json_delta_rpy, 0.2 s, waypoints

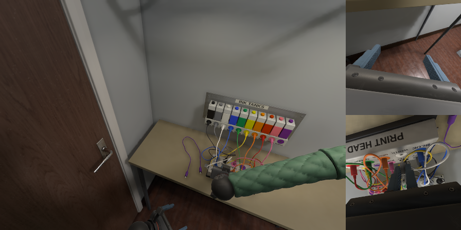R 601 -234 943, 76 -29 -58, 36 93 0, 12. L 417 -6 813, 48 -72 -50, -83 -56 0, 100. Base. Camera 142 2 1673, 76 3 -65, 4 -100 0

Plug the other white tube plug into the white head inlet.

{"right": {"position": {"x": 6.7, "y": -2.8, "z": -14.8}, "rotation": {"roll": 0.1, "pitch": 0.0, "yaw": 0.1}, "grip": 0.00}, "left": {"position": {"x": 0.1, "y": -0.2, "z": 0.0}, "rotation": {"roll": -0.1, "pitch": 0.0, "yaw": 0.5}}}
